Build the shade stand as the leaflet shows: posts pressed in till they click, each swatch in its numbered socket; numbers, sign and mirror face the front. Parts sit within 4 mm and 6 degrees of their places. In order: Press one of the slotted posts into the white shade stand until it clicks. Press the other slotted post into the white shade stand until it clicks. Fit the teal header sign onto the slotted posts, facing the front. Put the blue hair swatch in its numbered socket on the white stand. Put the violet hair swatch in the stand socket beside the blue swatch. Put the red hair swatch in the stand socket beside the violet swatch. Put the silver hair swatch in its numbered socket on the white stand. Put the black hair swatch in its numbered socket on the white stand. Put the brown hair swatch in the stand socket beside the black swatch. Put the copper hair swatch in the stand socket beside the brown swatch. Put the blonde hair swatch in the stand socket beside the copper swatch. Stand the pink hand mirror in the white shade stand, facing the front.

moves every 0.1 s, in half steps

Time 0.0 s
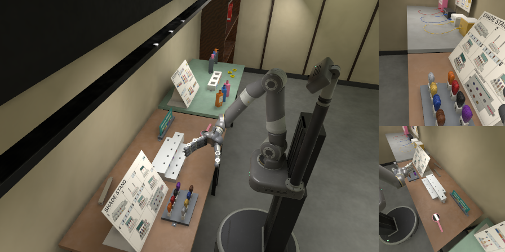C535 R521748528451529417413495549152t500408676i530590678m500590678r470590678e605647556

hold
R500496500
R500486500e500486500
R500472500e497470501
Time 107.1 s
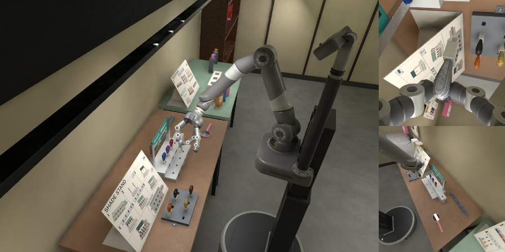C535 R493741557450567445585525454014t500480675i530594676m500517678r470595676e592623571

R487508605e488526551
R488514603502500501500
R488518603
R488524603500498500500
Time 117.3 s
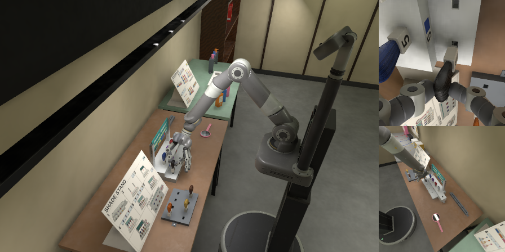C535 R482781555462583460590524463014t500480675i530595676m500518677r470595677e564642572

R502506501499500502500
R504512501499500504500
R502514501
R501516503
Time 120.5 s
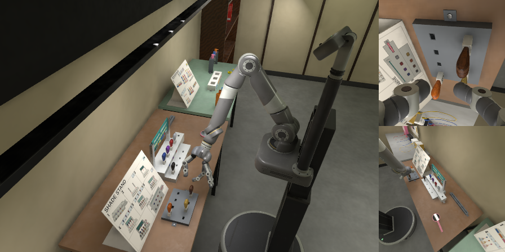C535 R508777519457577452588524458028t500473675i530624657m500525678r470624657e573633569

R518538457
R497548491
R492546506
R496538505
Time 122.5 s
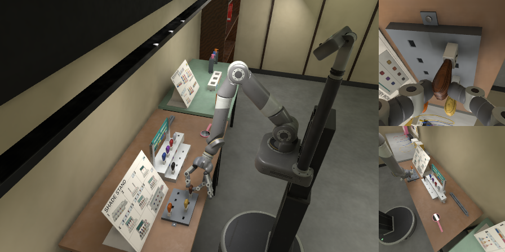C535 R509789513456576451587523457014t500479675i530615665m500516677r470615665e562642566

R502466501i500492506r500492506
R511450499i500492505r500492505
R512446508i500492505r500493505
R494464544500498500500i500493504r500495503
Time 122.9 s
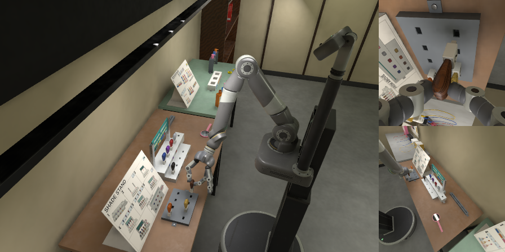C535 R511778515456576452587524457014t500479675i530605671m500516677r470606671e571634566

R475486578i500493504r500496502
R466496594r500500499
R466500594499498497500i500496502r500498501
R467500590i500497501m500484494r500496502
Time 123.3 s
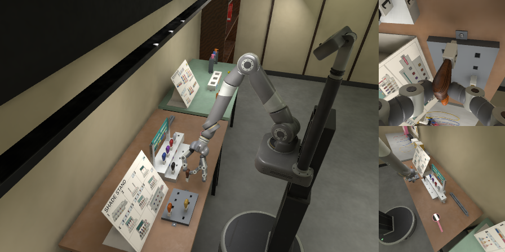C535 R504777535457576451588522458014t500479675i530599675m500516677r470603673e575636578

R466500592500498500500
R466500594i500497501r500496502
R466498592503498499500
R467498590i500497501m500483493r500497501
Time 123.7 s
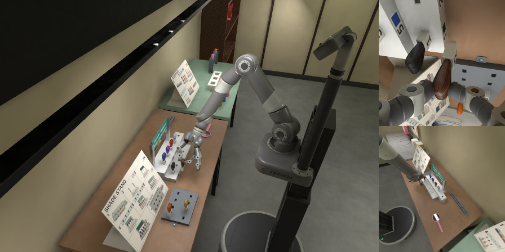C535 R496777556459577451589522460014t500480675i530596676m500517678r470599675e575638582

R466502586
R466508573500500500500
R466514554r500498501
R469518530
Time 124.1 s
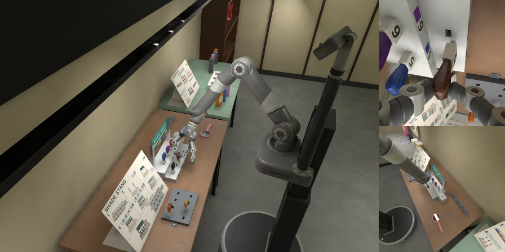C535 R489779571459577450589522460014t500480675i530594676m500517678r470596676e571644586

R479518514
R490508505
R497500501
hold
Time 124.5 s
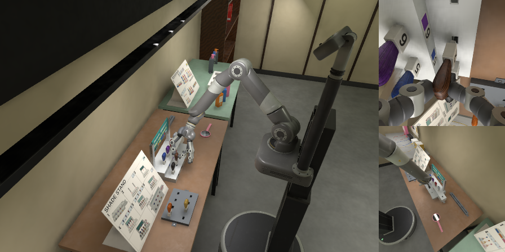C535 R487781572459577451589522460014t500480675i530594676m500517678r470595676e569647587

hold
R500506500499498502500
R502512501
R504516501
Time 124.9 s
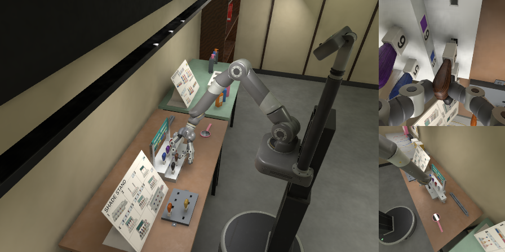C535 R487783572459576450589523461014t500480675i530594676m500517678r470595676e568648588

R503516499498500499500
R501516498
R500514500
hold
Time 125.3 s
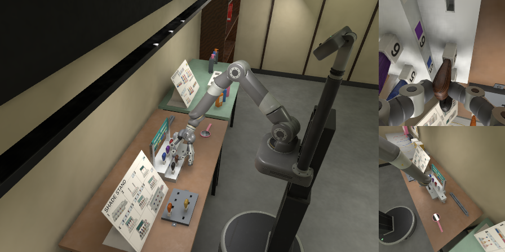C535 R487786572459576449589522461014t500480675i530594676m500517678r470595676e567651590

R500502500
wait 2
Rt500507498m500487495
Rt500502499m500496498
Rt500499500m500501500
Rt500498500m500502500
Rt500497500m500503500
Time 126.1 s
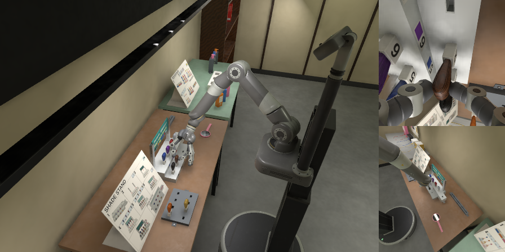C535 R487786572459576450589522461018t500478675i530594676m500519678r470595676e567651590

Rt500496500m500504500
Rt500495500i500514493m500505500r500515492
Rt500497500i500517491m500504500r500519489
Ri500517490r500518489
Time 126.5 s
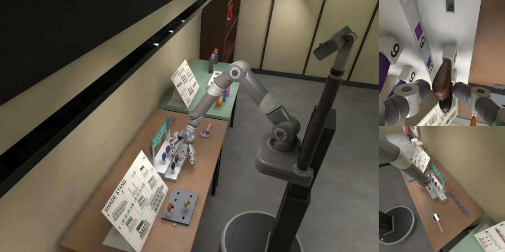C535 R487786572459576450589522461027t500473675i530608670m500524678r470610669e567651590

Ri500516489r500516489
R500496500t500500501i500513490r500512491
R503484499i500510492
R508468496r500503497
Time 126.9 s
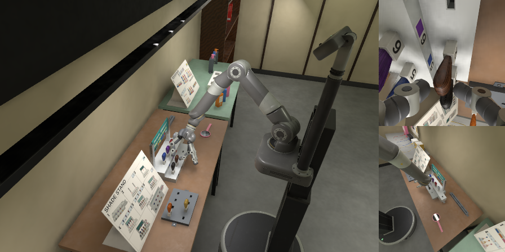C535 R487784572459576450589522461028t500473676i530623658m500525678r470624658e568650589

R523452486
R537448470r500502498
R524464438502500501500r500505496
R503486413504500499500
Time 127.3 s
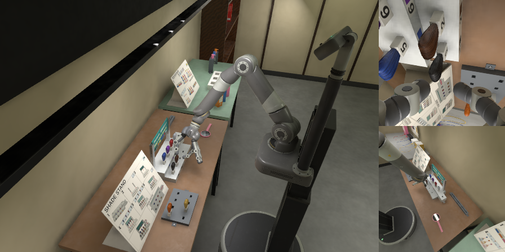C535 R493775562458576451589523461028t500473676i530624657m500525678r470624658e574640583

R491500398r500502498
R487502397503502499500
R489500398504502499500e490492467
R491498398
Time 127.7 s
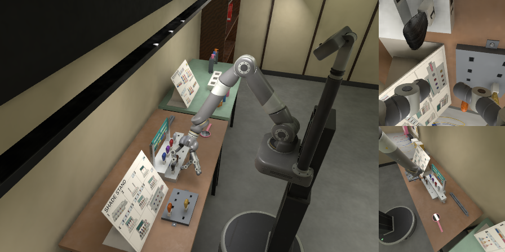C535 R490775539459578453589523461028t500473676i530624657m500525678r470625657e571637575

R489500398503500499500
R488502400504502499500
R489502398504502499500
R491502398504500499500
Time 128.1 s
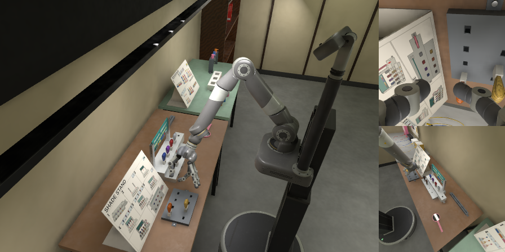C535 R487775516459580456589524461028t500473676i530624657m500525678r470625657e567638567

R488502400504500499500
R488504400
R489504398503502499500
R488506401504502499500
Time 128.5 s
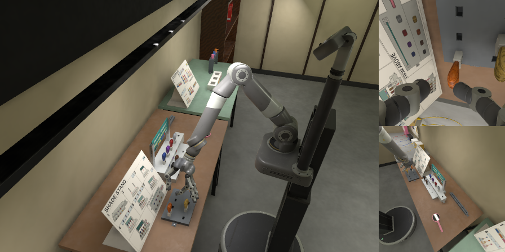C535 R485777493460581458589524460028t500473676i530624657m500525678r470625657e561640556

R488514414
R487526435502500501500
R484536470
R487544496
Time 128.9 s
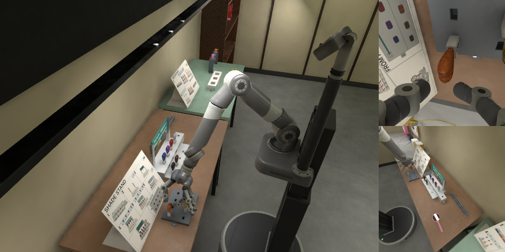C535 R482784482460582459589524461028t500473676i530624657m500525678r470625657e556643539

R492540506
R497530503
R500514500
R499504502502502501500
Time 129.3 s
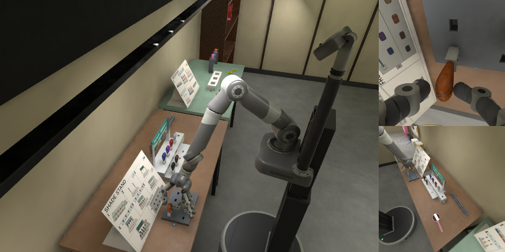C535 R481789482459582459589524461028t500473676i530624657m500525678r470625657e553647534

hold
hold
Rt500505500m500496500
Rt500506500m500495500
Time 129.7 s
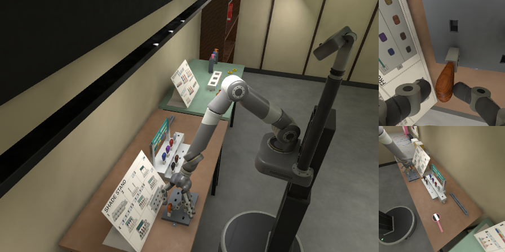C535 R481789482459582460588525460026t500474676i530624657m500524678r470625657e553647533

Rt500506500m500495500
Rt500506500m500495500
Rt500506500m500495500
Rt500503499m500496499
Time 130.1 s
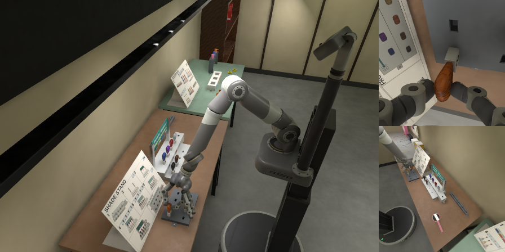C535 R481789482459582460588525460016t500480677i530624657m500520679r470625657e553647533

Rt500506497i500495504m500489495r500495504
Rt500510495i500493506m500482492r500493506
R500496500t500511495i500492506r500493506
R500482500t500512495i500492506m500482493r500492506
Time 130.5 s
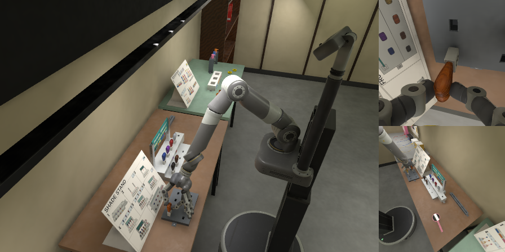C535 R481789482459582460588525460014t500481675i530617663m500519678r470618663e553647533

R504466501t500511496i500492506r500492506
R519452506i500492505r500492506
R536446514i500492505r500492505
R546462546500498500500i500492505r500492505
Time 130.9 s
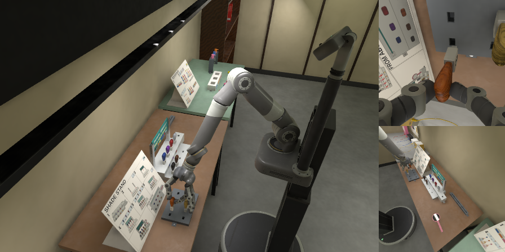C535 R486778485459582460588525460014t500481675i530607670m500519678r470607670e560639538

R545486582i500492505r500493504
R535498601i500492505r500493504
R523500606e517492583
R516500606501498498500e517498585
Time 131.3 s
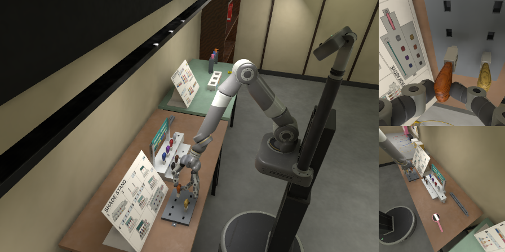C535 R493777507459582460589525461014t500481675i530599675m500519678r470600674e566634551

R514502607r500497501
R510502606
R506500607r500497501
R505500609r500497501
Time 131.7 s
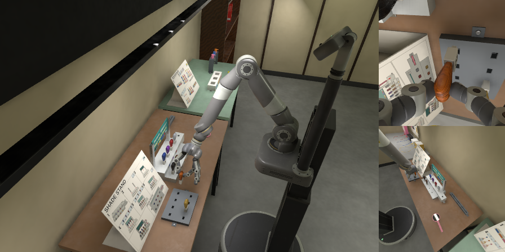C535 R495777528460582460589525462014t500481675i530598676m500518678r470597675e570634564

R503500608501498498500
R501500608
R501500608
R501500608
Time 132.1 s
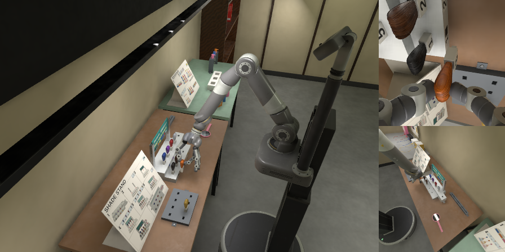C535 R496777555461583460589524462014t500481675i530598676m500518678r470595676e572635570

R501500609
R499500607
R498500604
R495504595503498499500
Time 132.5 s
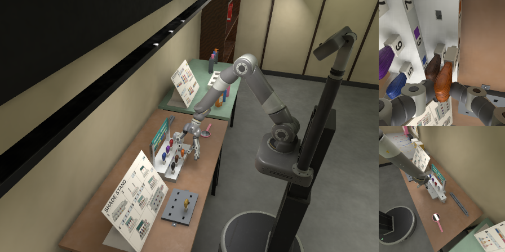C535 R496777579461583460590524463014t500481675i530598676m500518678r470595676e572638578

R487510580
R478518548500500500500
R476522522
R483514507
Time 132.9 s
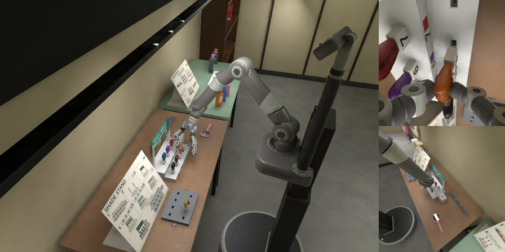C535 R492781588462583460590523463014t500481675i530598676m500518678r470595676e568644583

hold
hold
hold
R502506501
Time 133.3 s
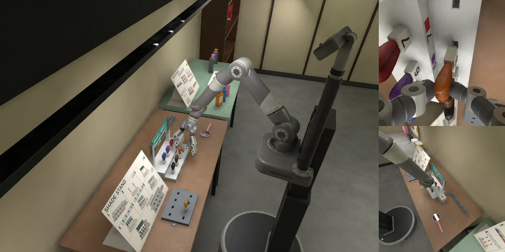C535 R491781588462583460590524463014t500481675i530598676m500518678r470595676e568645583

R501512503499500502500
R501514503
R501516503
R500516500
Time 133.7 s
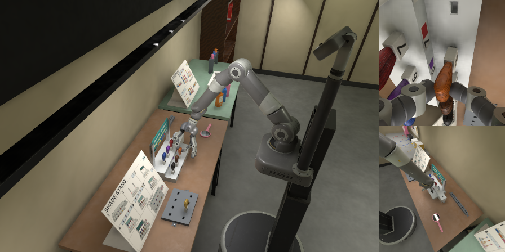C535 R492785589461583460590524463014t500481675i530598676m500518678r470595676e567647585

R500514500
hold
hold
hold
Rt500505498m500491497
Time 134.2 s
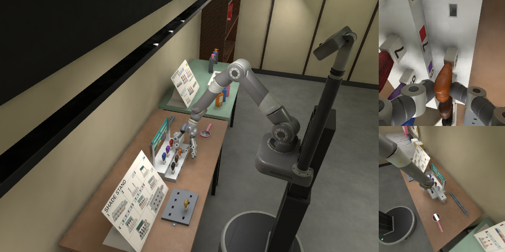C535 R492786589461583460590524463014t500481675i530598676m500518678r470595676e567648586

Rt500499500m500499500
R500500500498500499500t500498500m500501500
Rt500497500m500502500
Rt500497500m500503500
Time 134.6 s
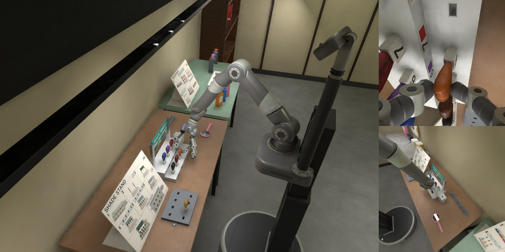C535 R491786589461583459590524463018t500479676i530598676m500520678r470595676e566648586

Rt500494500i500508496m500505500r500509496
Ri500515491m500504500r500517491
Ri500514491r500517490
Ri500511492r500516489
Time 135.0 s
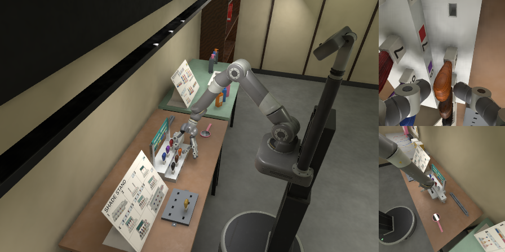C535 R492786589461583459590524463028t500474676i530610668m500525678r470609669e566648586

Ri500512491r500514490
R503492499i500511491r500510492
R504476499r500506495
R515460492i500503497
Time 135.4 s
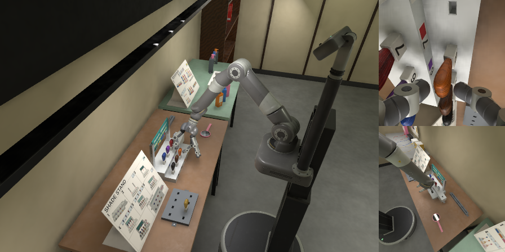C535 R492784589461583459590524463029t500473676i530621660m500525678r470623658e567647585

R531448481i500504496
R537456457
R526476426
R513492406i500505496
